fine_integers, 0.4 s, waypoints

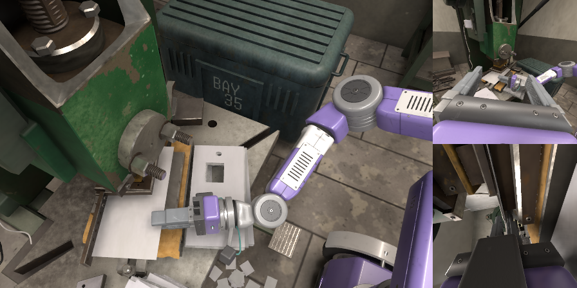R 598 156 98, 84 54 0, 0 0 -100, 13. L 318 327 334, 80 -59 -7, -60 -79 -14, 94. Camera 389 286 702, 26 -48 -84, -89 -46 -1
59785,15553,9843,-14249,7784,-7775,1273,31752,32736,33438,19272,-7830,18797,9400

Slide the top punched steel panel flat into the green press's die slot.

57246,13991,9905,-14367,7832,-7725,1673,31752,32738,33437,19271,-7829,18796,9400
